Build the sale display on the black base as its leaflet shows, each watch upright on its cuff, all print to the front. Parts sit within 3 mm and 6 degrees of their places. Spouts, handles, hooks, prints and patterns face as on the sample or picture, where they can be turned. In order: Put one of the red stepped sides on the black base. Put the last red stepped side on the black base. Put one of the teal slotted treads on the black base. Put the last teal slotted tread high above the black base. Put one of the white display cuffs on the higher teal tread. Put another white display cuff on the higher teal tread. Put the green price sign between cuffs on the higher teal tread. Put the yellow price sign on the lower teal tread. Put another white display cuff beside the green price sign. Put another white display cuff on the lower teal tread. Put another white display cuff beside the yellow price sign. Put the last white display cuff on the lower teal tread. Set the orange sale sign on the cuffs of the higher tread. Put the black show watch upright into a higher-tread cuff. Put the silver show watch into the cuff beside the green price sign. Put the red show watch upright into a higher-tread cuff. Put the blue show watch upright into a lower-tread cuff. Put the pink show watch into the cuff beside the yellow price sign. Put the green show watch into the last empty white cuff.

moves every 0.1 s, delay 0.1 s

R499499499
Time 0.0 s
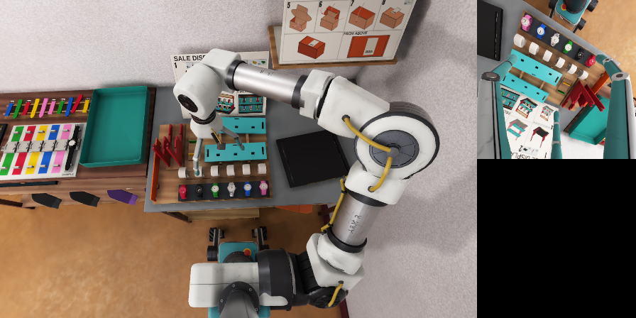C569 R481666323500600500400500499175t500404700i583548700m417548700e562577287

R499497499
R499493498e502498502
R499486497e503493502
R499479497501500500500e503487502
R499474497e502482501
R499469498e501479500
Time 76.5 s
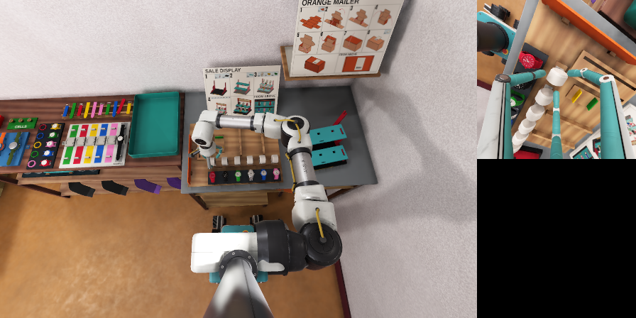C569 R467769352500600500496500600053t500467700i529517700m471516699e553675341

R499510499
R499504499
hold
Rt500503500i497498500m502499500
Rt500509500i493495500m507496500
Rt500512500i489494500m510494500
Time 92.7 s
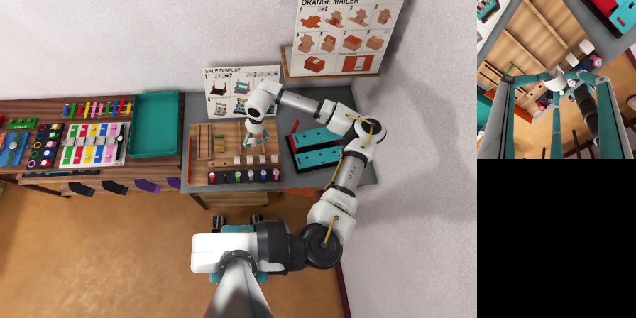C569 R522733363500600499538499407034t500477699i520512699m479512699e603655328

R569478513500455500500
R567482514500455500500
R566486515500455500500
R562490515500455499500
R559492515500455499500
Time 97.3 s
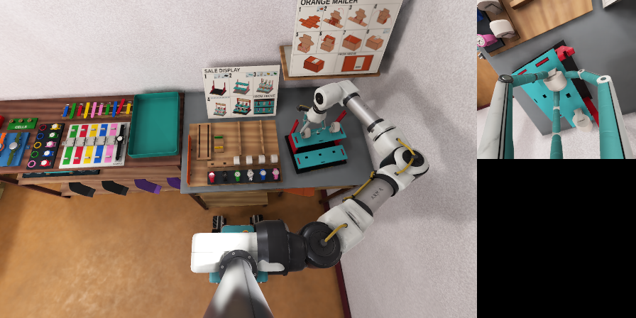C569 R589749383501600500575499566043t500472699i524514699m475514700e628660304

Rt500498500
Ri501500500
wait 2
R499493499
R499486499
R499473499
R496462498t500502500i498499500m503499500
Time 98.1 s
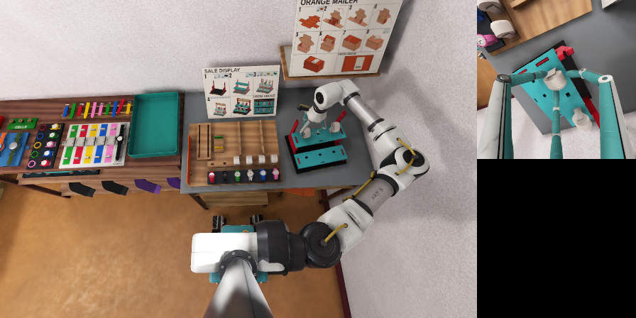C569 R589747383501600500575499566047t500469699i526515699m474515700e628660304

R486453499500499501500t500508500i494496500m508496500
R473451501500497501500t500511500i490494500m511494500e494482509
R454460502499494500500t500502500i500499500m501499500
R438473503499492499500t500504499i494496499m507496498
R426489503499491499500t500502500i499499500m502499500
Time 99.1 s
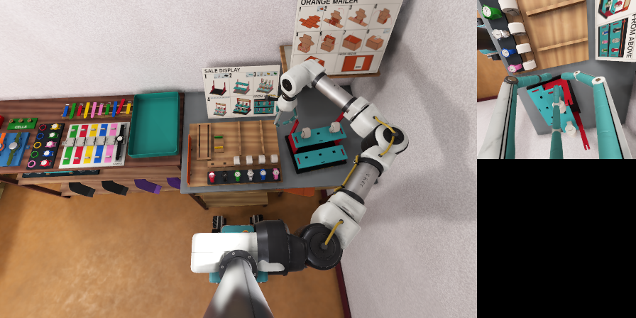C569 R546732386500600500560500580019t500483699i514508699m487507698e607655325

R427532502500485500500t500500501i501501501m498501501
R427534503501483500500
R428537504501482500500
R429538505501481501500
R430539506500481501500
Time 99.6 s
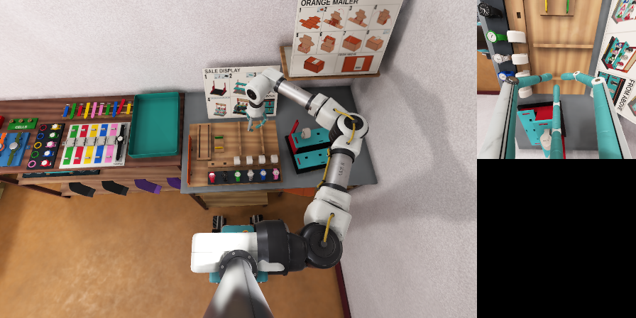C569 R515747387501600499539500592021t500483700i515509700m486508699e583663337

R431539506500480501500
R432538507501480500500
R435538507501480500500
R442534507501482500500
R451529506501485501500
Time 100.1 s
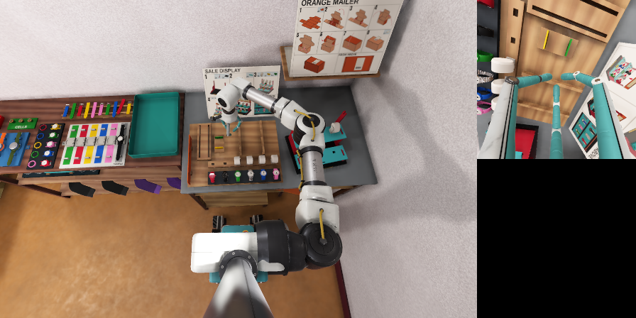C569 R489763390501600499513501599021t500483700i515509700m486508699e560672341

R465522504501489501500
R477516502501492501500
R488512500
R495510500
hold
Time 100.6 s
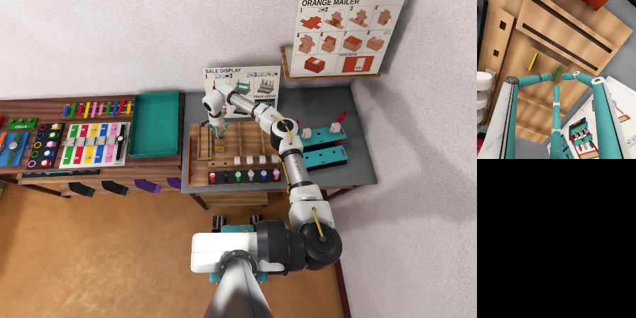C569 R475773393500600499497501600021t500483700i515509700m486508699e543678340

R499503499
hold
hold
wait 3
R500502499
R500507499
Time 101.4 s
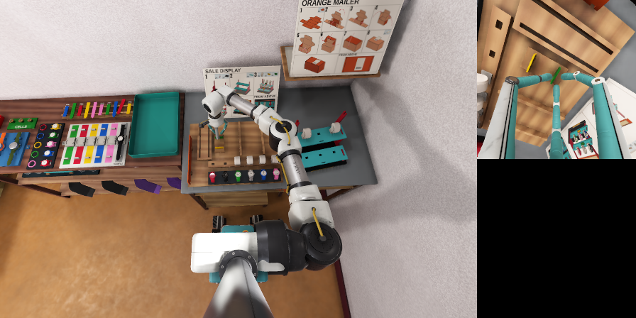C569 R475775393500600499497501600021t500483700i515509700m486508699e543679340

R500513499
R499517499501499499500
R499515499
R499512499
R499506499500500500500
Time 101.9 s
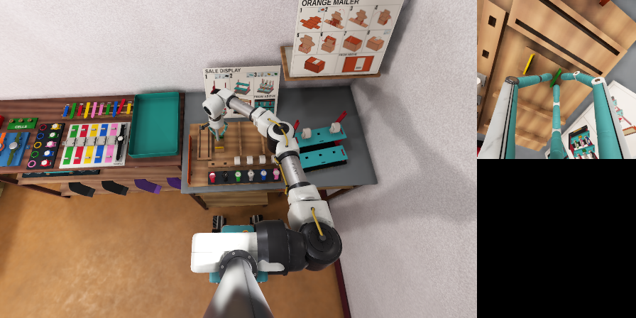C569 R475780393501600500496500600021t500483700i515509700m486508699e541682339

hold
hold
Rt500503500i498498500m502499500
Rt500505500i496497500m504498500
Rt500505500i496497500
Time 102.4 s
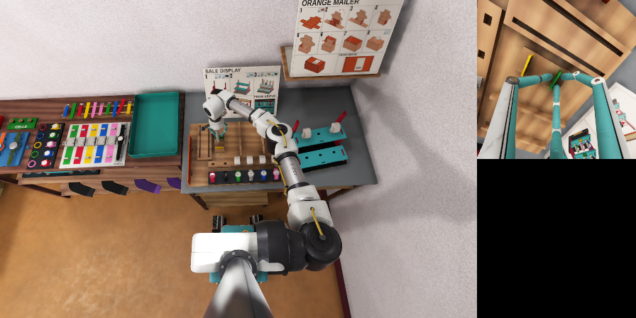C569 R475782393500600500496500600018t500485700i514508700m487508699e540683338

Rt500505500i495497500m504498500
Rt500505500i495498500m504498500
Rt500505500i495498500m504498500
Rt500501500i495497500m504498500
Ri500499500m504497500
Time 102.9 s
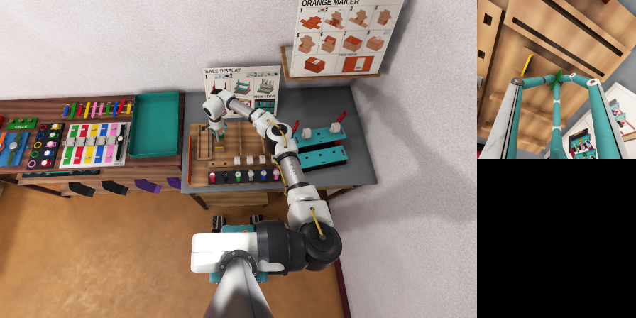C569 R475782393500600500496500600005t500491700i507505700m492505700e540683338

Rm504497500
Rt500503499i498498499m501499500
Rt500507497i492495497m505496497
Rt500511496i487492495m510493495
hold
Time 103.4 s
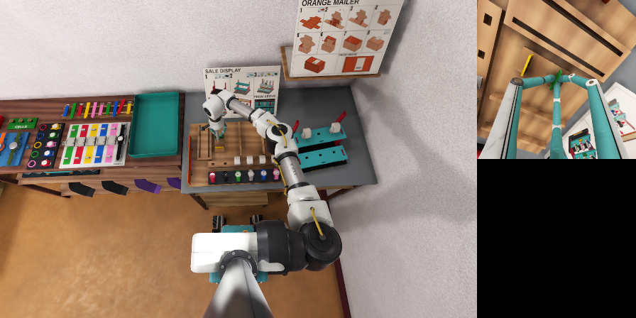C569 R475782393500600500496500600001t500491699i505504700m495504699e540683338

Ri490493495
Rt500509497i491493496
hold
hold
R500494499
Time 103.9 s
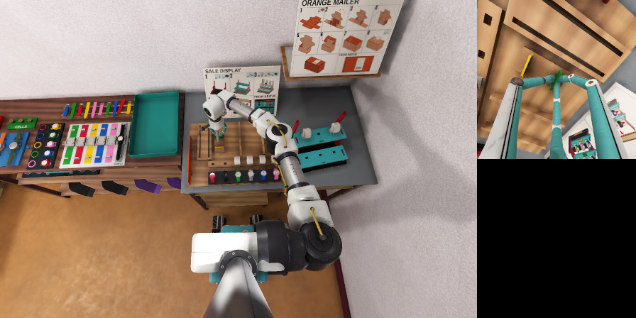C569 R475782393500600500496500600001t500491699i505504699m495504699e540683338

R500488498
R500483498
R501482497500501500500
R505483495500505500500
R512483492500510500500
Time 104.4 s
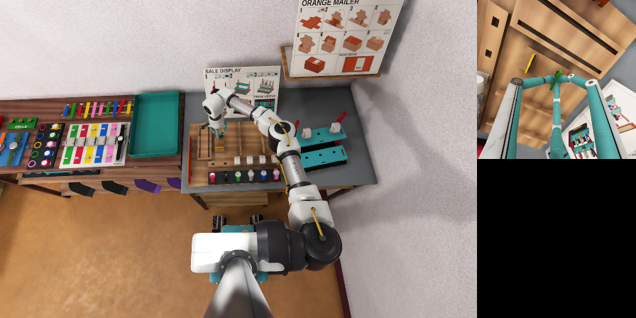C569 R475777393500600500497500600001t500491699i505504700m495504699e542680339

R522481487500518500500
R533478482499525500500
R544473478499532500500
R554469476499537500500m509492495
R562467475499542499500
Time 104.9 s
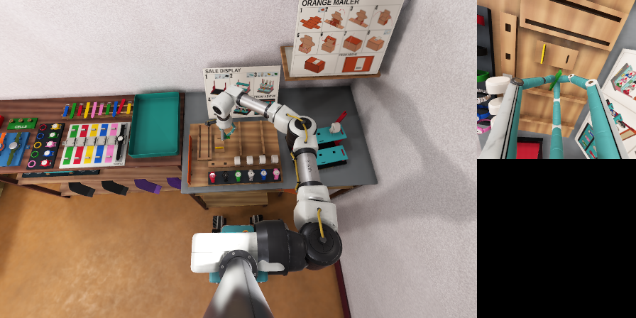C569 R490767385500600500535500594001t500491699i505504699m495504699e565674340

R566465476499544499500i490493495m509494496
R568466478498545499500
R570467480498545499500
R572469483498545499500
R573470485498545499500
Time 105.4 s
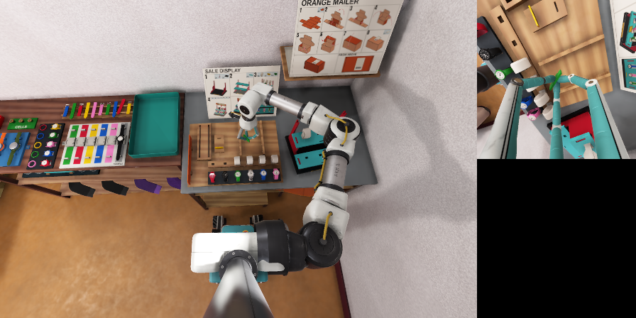C569 R517754377500600499581501558001t500491699i505504699m495504699e589667335

R574471487499545499500
R574473489499545498500e554485463
R575475492499545498500e550484461
R576477493498545498500
R577480495498545498500
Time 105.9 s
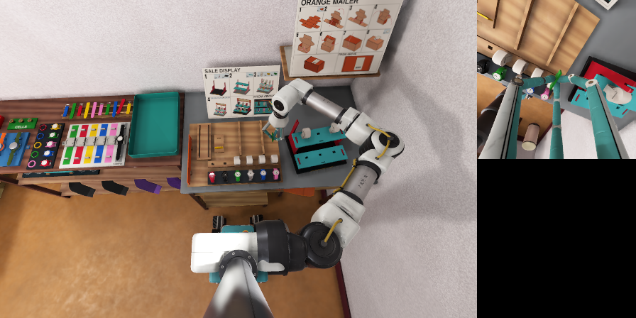C569 R549742373500600497600500494001t500491699i505504699m495504699e614660319

R577483497499545498500
R577487499499545497500
R577491501499545497500
R576497503499544497500
R574504505499544497500
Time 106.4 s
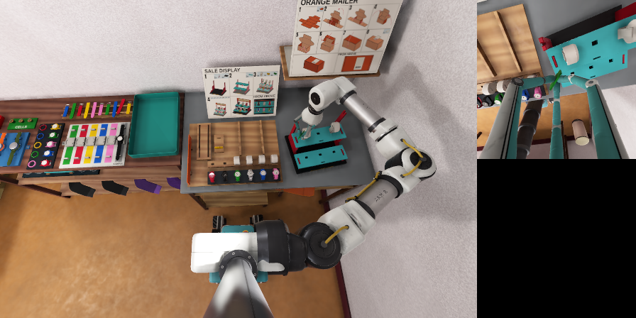C569 R585737372500600495569497428001t500491699i505504699m495504699e631657300

R568513505499542497500e512500480
R559522505500538498500
R544531504500529498500
R529535503500520498500
R514531501
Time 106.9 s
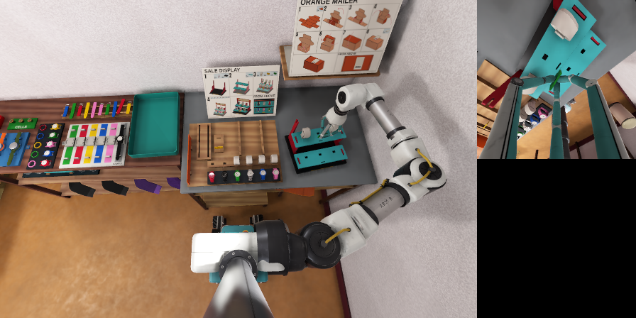C569 R609747375500600494524494403001t500491699i505504699m495504699e634659294

R505522500501504499500
R500511499
hold
hold
hold
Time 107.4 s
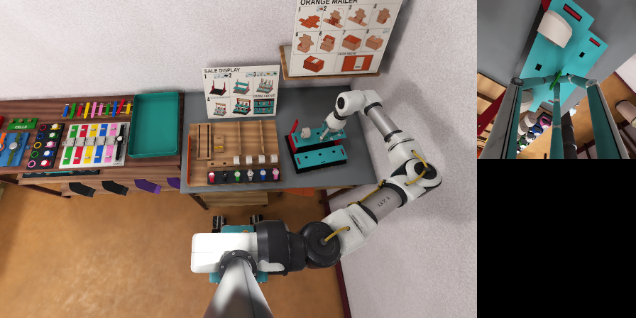C569 R611753375500600495521495402001t500491699i505504699m495504699e634661294

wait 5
R499499499
R498501498501501500500
R498502498
R499503498
R499503499501500501500
R499505499
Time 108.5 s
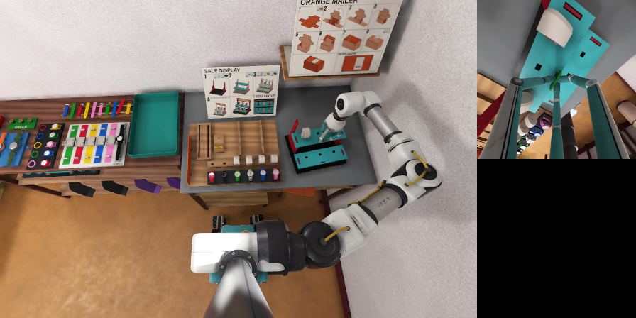C569 R611754375500600495520495402001t500491699i505504699m495504699e634661294

R499506499
R499506499
hold
hold
hold
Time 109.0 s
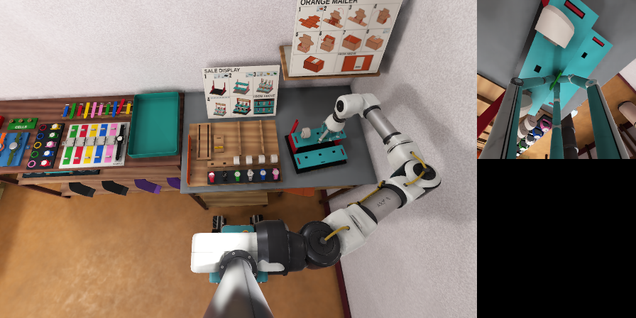C569 R611757375499600496520496402001t500491699i505504699m495504699e634662294

hold
hold
R499494499
R499490499
R499486499
R499486498
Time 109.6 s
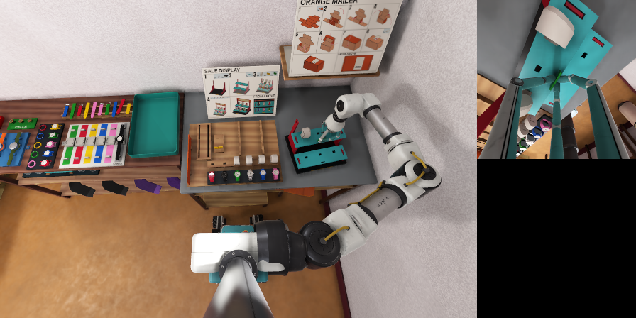C569 R611756375499600496520496402001t500491699i505504699m495504699e634662294

R499489498
hold
hold
hold
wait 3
R498497498503500498500
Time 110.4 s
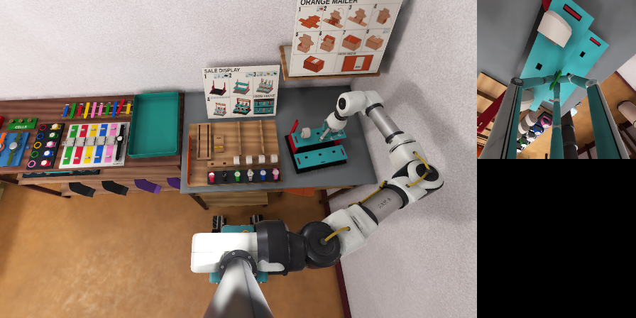C569 R611752375499600496520496402001t500491699i505504699m495504699e634661293

R498497498506500497500
R497497496510499496500
R497499495512499495500
R497500496514499494500
R497502496514499494500
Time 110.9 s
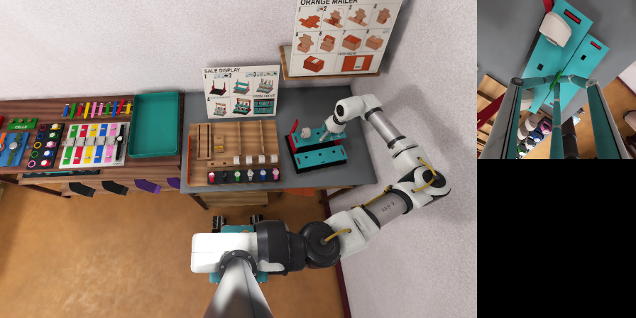C569 R610752375505599510521508403001t500491699i505503699m495504699e638660287

R497503497513499495500
R497503498510499497500
R498501499506499498500
R499500499
hold
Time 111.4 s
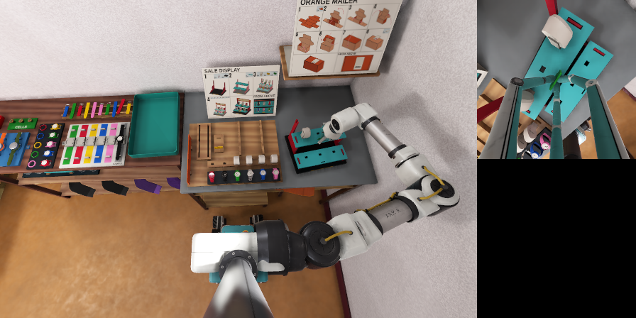C569 R610753376510597523523520405001t500491699i505504699m495504699e640659281

hold
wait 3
R499499499500500499500
R498500498
R498502498500500498500
R498503498
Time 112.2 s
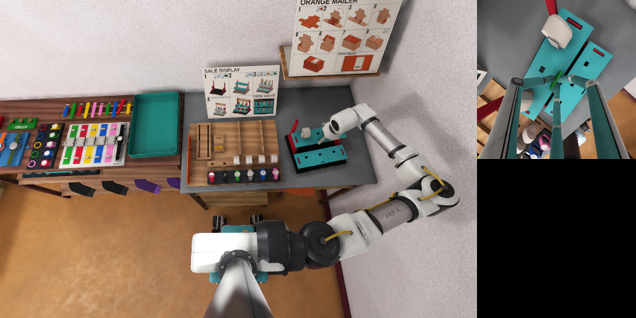C569 R610754375511597523524520405001t500491699i505504699m495504699e640659281

R499504499
R499504499t500510496i491493496
R499505499
R499506499
R498506499
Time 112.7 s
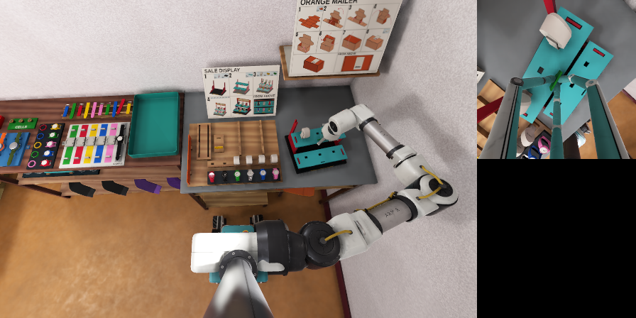C569 R611756375512597523524520405001t500492699i505504699m496504699e640660282

hold
hold
Rt500508498m507492496
hold
hold
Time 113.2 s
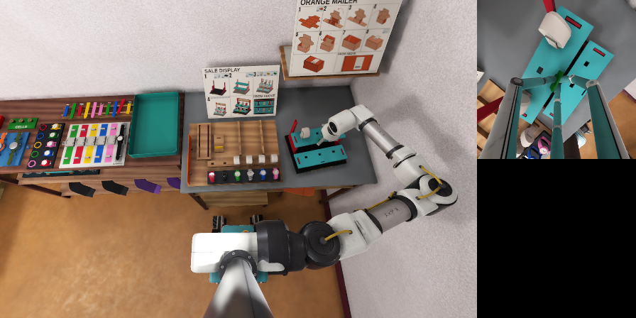C569 R611756376512597523524520405001t500493698i505505699m496505699e640660283

R499499500
R499494500
R499490500
R499488499
R499489498
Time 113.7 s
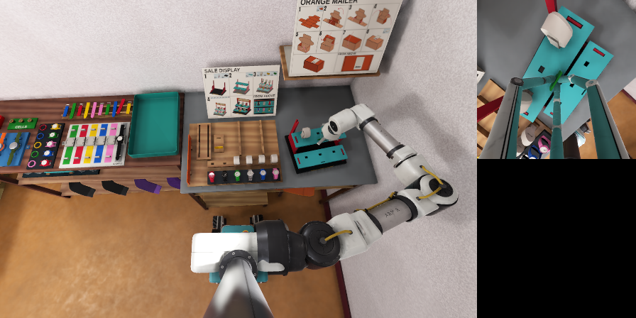C569 R610754375512597523524520405001t500492699i505504699m495504699e640660281

hold
hold
hold
hold
hold
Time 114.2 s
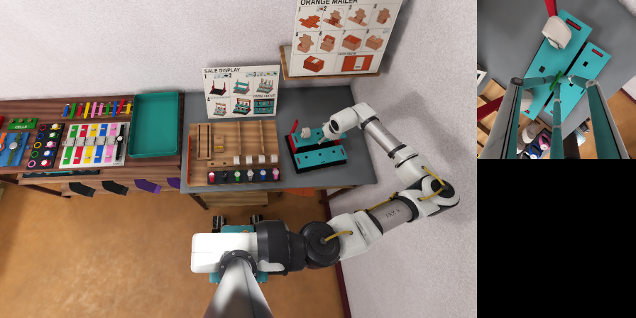C569 R611753375512597523524519405001t500492699i505504699m495504699e640659281

Ri490491495
hold
hold
R499498500497500500500
R499497501493501501500
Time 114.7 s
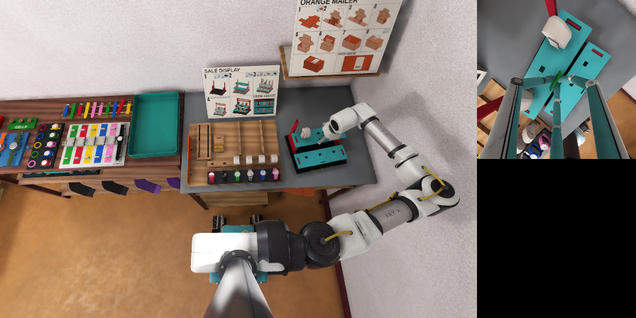C569 R611753375512597522524519405001t500492699i504504699m495504699e640659282

R499497503488501501500
R499499503485501501500
R499500503486501501500e487499528
R499501502488501501500
hold
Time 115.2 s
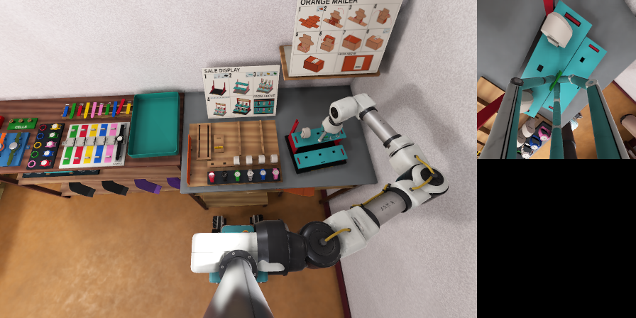C569 R610753375510599505522503403001t500492699i504504699m495504699e636660290

R499500499
R499499498499500500500
hold
hold
hold
hold
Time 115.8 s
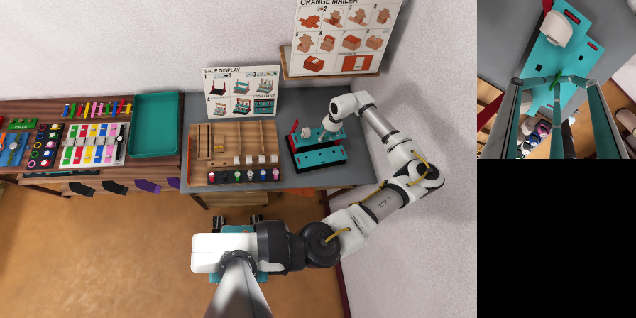C569 R611753375510600500522498402001t500492699i504504699m495504699e634659294

R499498499503500502500
R500497498506500504500
R501497496510501507500
R502498495513501509500
R502500496513501509500
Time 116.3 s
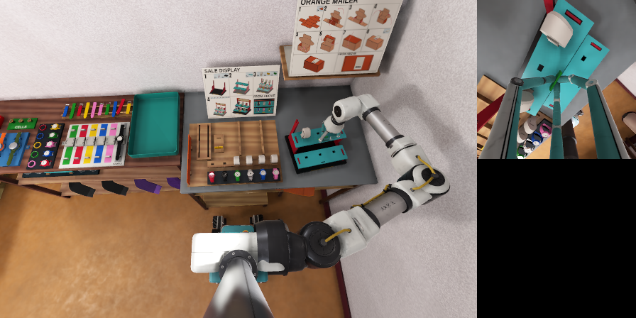C569 R611753375505600508521506403001t500492699i504504699m495504699e637659289

R501501497510500507500
R500500499506500505500
hold
hold
R498499499501500500500
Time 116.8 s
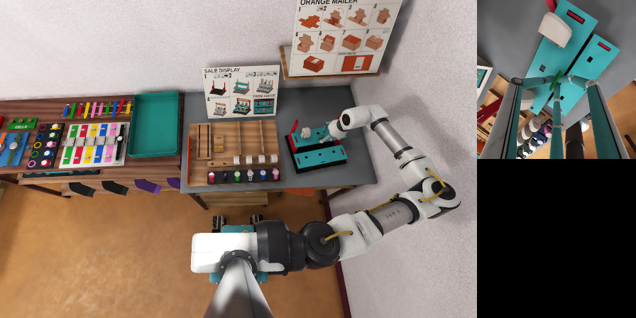C569 R610754375496598519520519404001t500492699i504504699m495504699e640660280

hold
hold
hold
R500499499499500499500
R500501499
R499502499
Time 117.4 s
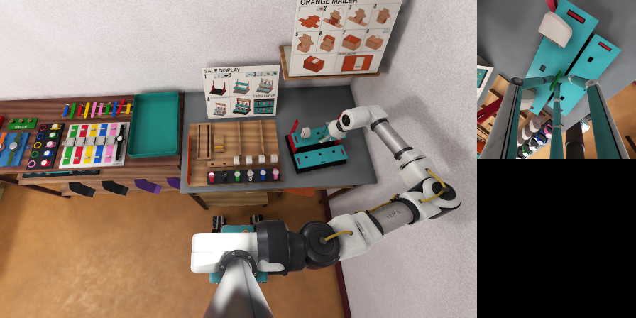C569 R611754375497598519520519404001t500492699i504504699m495504699e640660280

R498504499500500499500
R498506499
R499507499
R499505498
hold
